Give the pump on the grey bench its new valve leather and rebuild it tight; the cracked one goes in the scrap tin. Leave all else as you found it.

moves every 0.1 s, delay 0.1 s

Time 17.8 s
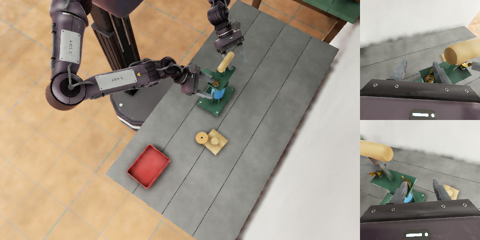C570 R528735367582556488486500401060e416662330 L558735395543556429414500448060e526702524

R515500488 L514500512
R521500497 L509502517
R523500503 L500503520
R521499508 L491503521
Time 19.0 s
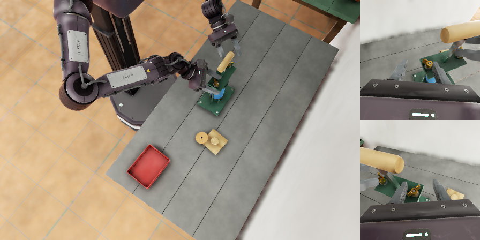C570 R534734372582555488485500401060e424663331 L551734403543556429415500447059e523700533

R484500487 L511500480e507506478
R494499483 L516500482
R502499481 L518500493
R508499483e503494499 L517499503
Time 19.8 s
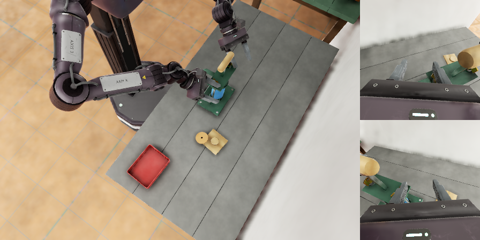C570 R537735363582556488485500401060e422661331 L562734399543556429415499448060e526700528

R513499514 L488502522
R504499518 L484502520
R496499519 L481502513
R490500519 L480499503
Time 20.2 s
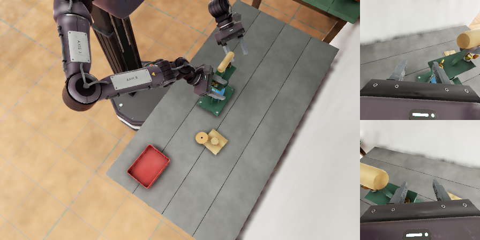C570 R540734368582556488485500401059e427663331 L557735406543556429415499448059e524698534

R483501513e495499499 L482498495
R477502505e488497498 L484498490
R474502499e483498498 L489498484
R474502494e480497498 L498499480
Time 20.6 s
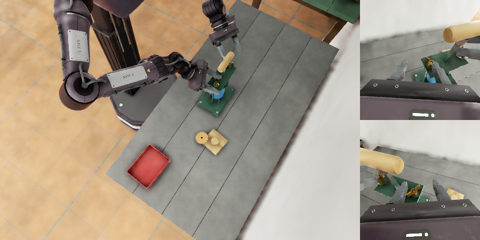C570 R534734372582555488485500401060e424662331 L552734404544556430415500447059e522700534

R483499487 L506500479
R493499483 L512500481
R500499483 L514500488
R503499485 L514499495
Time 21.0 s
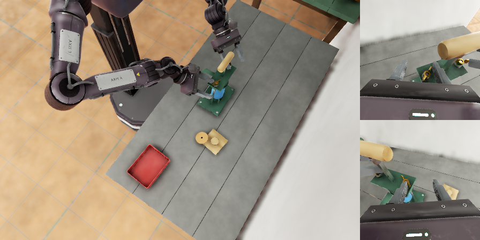C570 R528734367582556488486500401060e416661330 L555734395543556429415500448060e524703525

R504500491 L510499501
R505499497 L505498503
R503499500
L500500502
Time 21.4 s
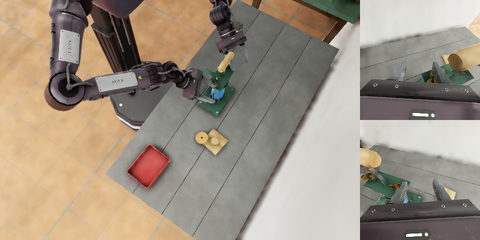C570 R530734363582556488485500401060e416660330 L559734395543556429415500448060e524703524

hold
hold
hold
L499499501
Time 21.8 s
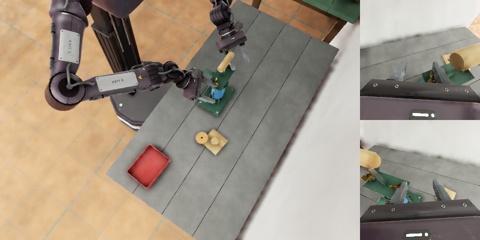C570 R530734363582556488485500401060e416660330 L559734395543556429415500448060e524703524

R499499502
hold
R500500502
hold
hold
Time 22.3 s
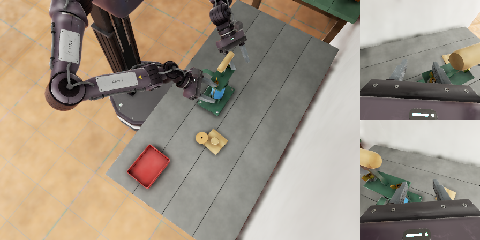C570 R530734363582556488485500401060e416661330 L559734395543556429415500448060e524703524

hold
R497492502 L497490500
R493484503500499500500 L493483502500499500505
R485482503500494498500 L482488514499497499500e499496512
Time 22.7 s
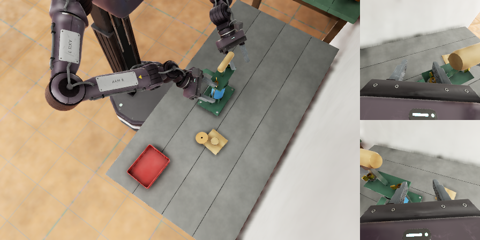C570 R530733364582556488485500401060e416660330 L559733395543556429415500448060e525703524

R477485504500489497500 L472499527498495498500e494492526
R473487505500487496500 L466506533497493498500e490492529
R474488505499487496500 L466511534496492498500e482499523
R479493503499489497500 L476524526495491496500e472515509
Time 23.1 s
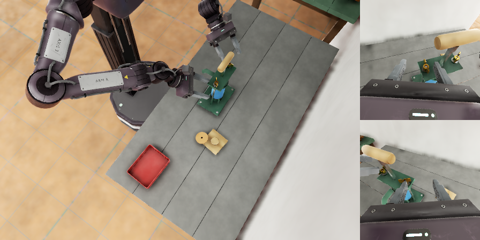C570 R522726365585553500499501400060e401657331 L548731404549553431418500442065e522700533

R486496501500492498500 L486538517495490494500e469525495
R493498501 L494548508494489493500e471529485
L498551502493489493500
L498551499493490492500
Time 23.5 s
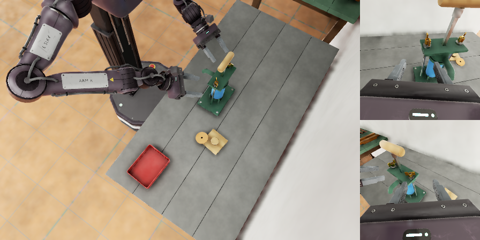C570 R515724366586550510511500401060e392655333 L541746412562544435428500431065e510709533

L495549496493490492500
L488540484494491494500
L481529471496492495500
R499500500 L480517465497494496500e473516446
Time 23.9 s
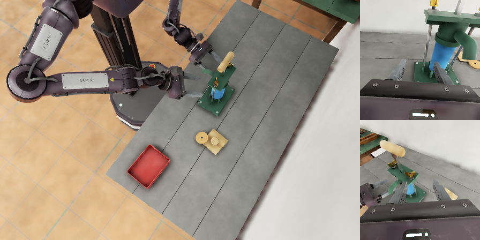C570 R515724366586550510511500401060e392655333 L539767409575530441439500421065e496721518

R500500500500499500500 L485508466498495497500
L497504473
L508502481500499500500
L516500487
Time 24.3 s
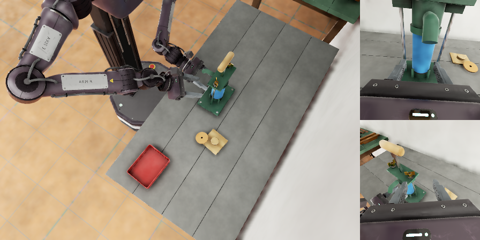C570 R515724365586550510512500401060e392655333 L533772394581524446445500417065e486725498

L518499489
L516499490
L514499491500500500475
L509500495
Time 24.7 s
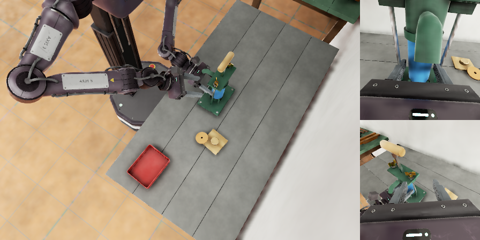C570 R515724366586550510512500401060e392655333 L540772388581524447445500417065e489725492

L504499498
R499499502 L501499501
hold
hold
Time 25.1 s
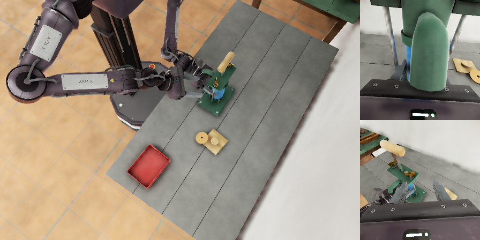C570 R515724365586550510512500401060e392655333 L543772386581524447445501416057e489725491

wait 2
L499497502
L499494502
L499491502
L500488501
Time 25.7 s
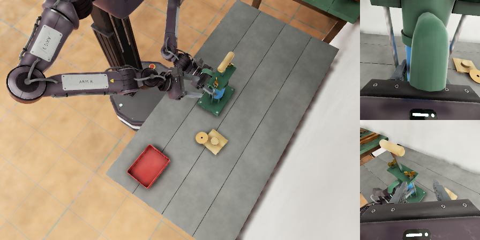C570 R515725365586550510512500401060e392655333 L543772386581525447445501417057e489725491

L500486501
L500486501
hold
L499491501
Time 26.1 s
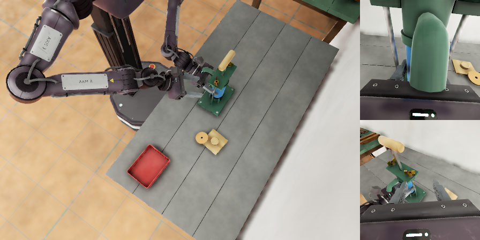C570 R515724365586550510512500401060e391655333 L543769386581526447445501417057e490725493

L499492501498500499500
hold
hold
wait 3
L499495502
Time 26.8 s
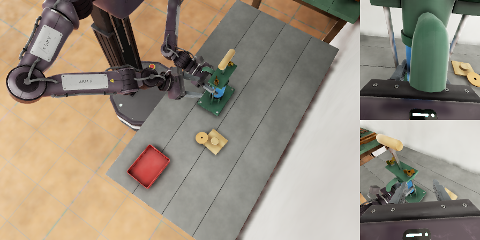C570 R515724365586550510512500401060e391655333 L543768386581525447445500417057e490725493

hold
hold
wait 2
L499494501
L499488501e505499498
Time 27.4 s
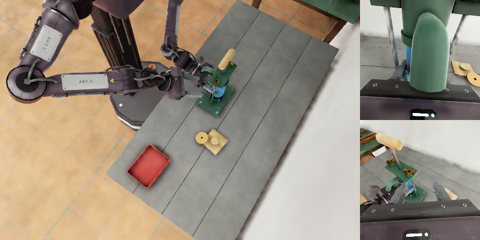C570 R515724365586550510512500401060e391655333 L543768386581525447445500417057e490725493

L499480501e507499501
L499476502e506499503
L498477503e504500503
L492481506e501500504
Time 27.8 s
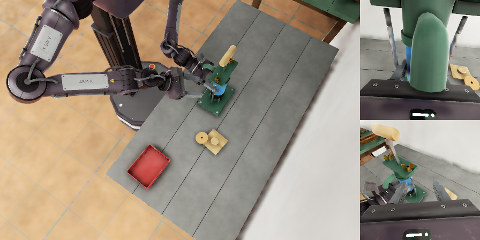C570 R515724365586550510512500401060e392655333 L543761386581525447445500416057e492724495

R499500503500501500500 L486485510
R499507507500503501500 L481490514
R499516512500506502500 L480493517
R500527518500511504500 L482495522500499499500
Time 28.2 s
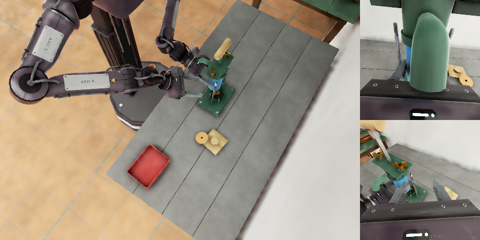C570 R515727367586551508509501400060e393656333 L537757390581525447445500417057e491724499

R500536523500515505500e544519493 L490495525
R500541526501517506500 L500495529499499500500
R500543526501517507500 L510495534499498500500
R500543524501517507500 L519494539e516492529
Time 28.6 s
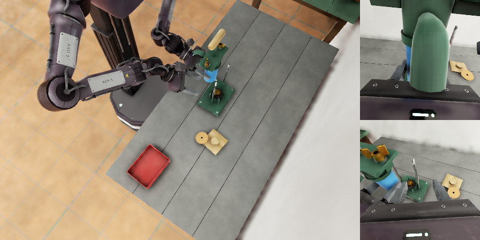C570 R515744376581558490486502401060e410664331 L534756402582524448446500416057e490724507

R500542518501517506500 L525494542500498499500e520488533
R501541508501518506500 L529494543500497499500e519486533
R503539500501518506481 L531493543500497499500e518483533
R508535500502517505500 L533493542499496499500e518481531
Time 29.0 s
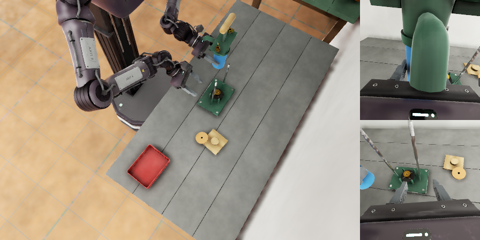C570 R516763382569566470460501408060e428681337 L545756420584525451449500414057e497719522

R514529507502515505500 L535493540499496499500e518481526
R520516522502509503500 L537494537500495499500e517481522
R524503534501503501500 L539493534500495499500
R527500524 L535493528500495499500
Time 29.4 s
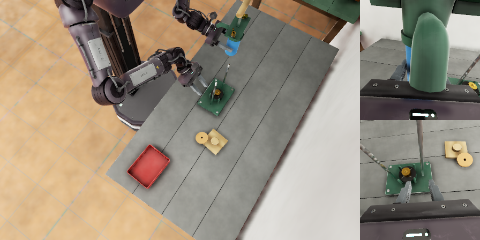C570 R524773388559571461444500417041e436695348 L562755437586525456455500411057e505711535

R528502507 L529493523500496498500
R523504494 L520494516500497498500
R516503490 L512494510500498498500
R507501493 L504494505
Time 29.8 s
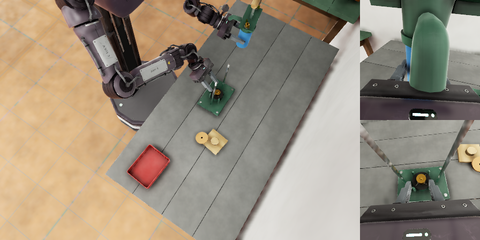C570 R536775391558571460444500417041e442701356 L574754446589525461460499408057e509705540

L500495502
L498496501500499499500
hold
hold
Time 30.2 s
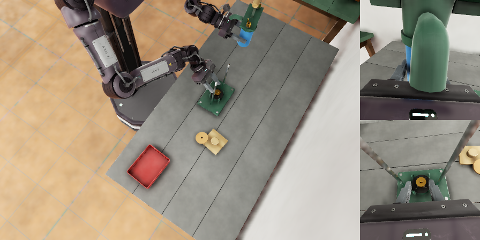C570 R537775390559571461444500417041e442702357 L575754447589524462461500408057e509704540

hold
R498499499
L497495499
R497498498 L496495498
hold
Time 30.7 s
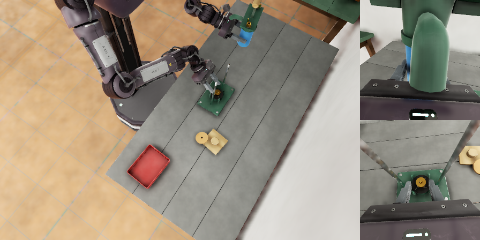C570 R537775390559571461444500417041e441702357 L575754447589524462461500408057e509704540

hold
hold
R501503498
R503508497
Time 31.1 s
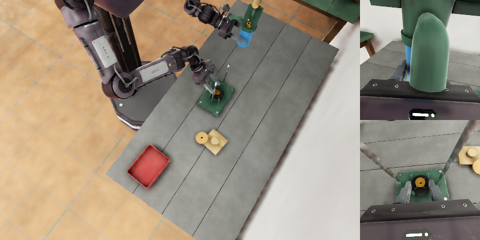C570 R537775389559571461444500417041e441702356 L575754446589524462461500408057e509705540

R504511496
R504512495e506502506
R504511496e506502505
R503508497500500500460e505502505
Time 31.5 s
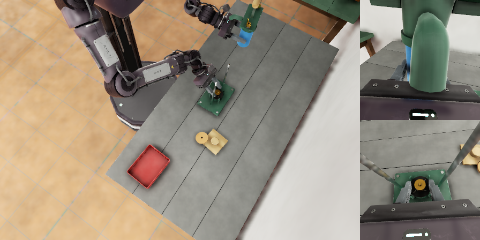C570 R540780387559571460444500417041e443703358 L575754446589524462461500408057e509705540

R501505498
hold
hold
hold
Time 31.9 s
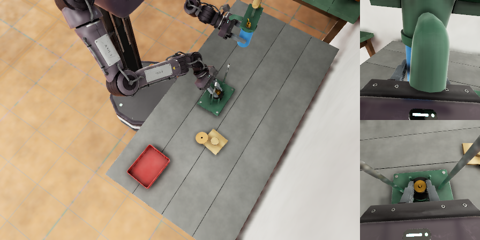C570 R541782387558571461444500417028e444703359 L575754446589524462461500408057e509705540

hold
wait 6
R498490501
R497481501
R490479505
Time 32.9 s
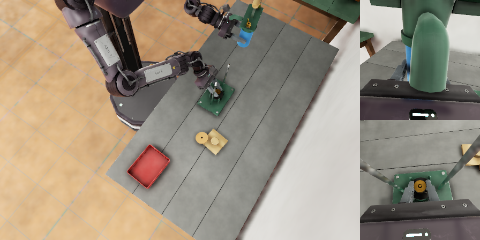C570 R541780387558571460444500417027e444703359 L575754446589524462461500408057e509705540

R481481511
R468488515
R460494511 L497495500
R463502490
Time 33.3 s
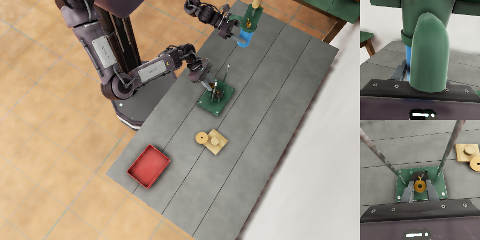C570 R531774392558571461444500417027e441701355 L575754446589524462461500408057e509705540

R471506467e479485478
R475507456e473484478
R477508455e472486482
R480516461e478491489
